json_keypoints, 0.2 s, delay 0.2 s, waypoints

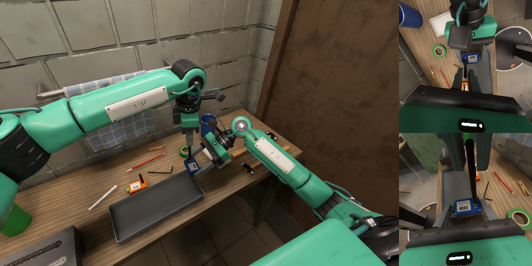R 512 -184 86, -1 85 -53, 100 1 -1, 69. L 534 -181 192, 1 1 -100, -96 29 0, 14. Base. Head -24 41. Camera 132 -37 593, 69 -31 -66, -41 -91 0
{"right": {"points": [513.9, -286.3, 149.4, 467.7, -184.8, 86.6, 556.8, -183.6, 86.1]}, "left": {"points": [533.0, -183.1, 311.9, 517.6, -176.4, 191.8, 550.3, -186.4, 191.9]}, "base": [0.0, 0.0, 0.000], "head": [-0.420, 0.715]}

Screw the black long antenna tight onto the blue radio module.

{"right": {"points": [513.6, -286.1, 149.3, 472.2, -184.6, 86.4, 551.8, -184.0, 85.3]}, "left": {"points": [531.9, -182.1, 312.1, 525.8, -174.1, 192.1, 540.9, -187.6, 192.1]}, "base": [0.0, -0.6, -0.001]}
